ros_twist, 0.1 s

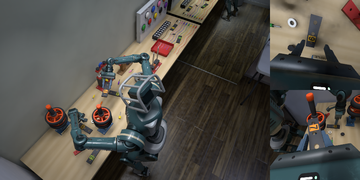R 385 -161 327, -13 83 -54, 99 15 0, 44. L 544 113 86, 0 0 -100, 22 98 0, 66. Base. Camera -122 613 1521, 19 -55 -81, -95 -31 -1

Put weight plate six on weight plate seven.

right_twist: {linear: {x: 0.000, y: 0.000, z: 0.000}, angular: {x: 0.00, y: 0.00, z: 0.00}}
right_gripper: {position: 0.034}
left_twist: {linear: {x: -0.004, y: -0.016, z: -0.075}, angular: {x: 0.00, y: 0.00, z: 0.00}}
left_gripper: {position: 0.066}
cmd_vel: {linear: {x: 0.000, y: 0.000}, angular: {z: 0.00}}
